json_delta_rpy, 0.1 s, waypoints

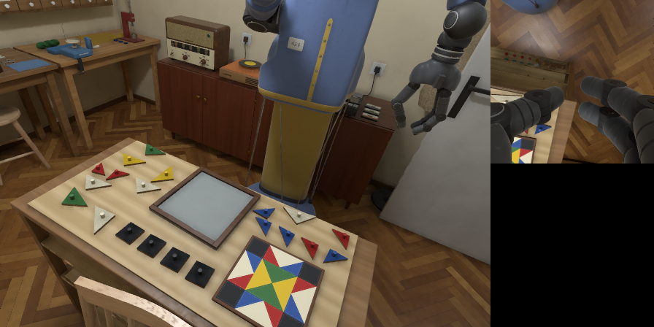R 454 380 331, 0 0 -100, -6 100 0, 16, tips 0 -20 176, 15 18 178, -15 18 178. Base. Camera 1279 177 663, -76 -25 -60, -38 92 9

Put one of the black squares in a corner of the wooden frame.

{"arm": {"position": {"x": 45.9, "y": -38.6, "z": -14.1}, "rotation": {"roll": 0.5, "pitch": 0.0, "yaw": 4.3}, "thumb": {"thumb_x": 0.0, "thumb_y": 0.2, "thumb_z": 0.5}, "index": {"index_x": 0.0, "index_y": 0.1, "index_z": 0.1}, "middle": {"middle_x": 0.0, "middle_y": 0.1, "middle_z": 0.1}}, "base": {"forward": 0.0, "left": 0.8, "turn_left": 0.0}}
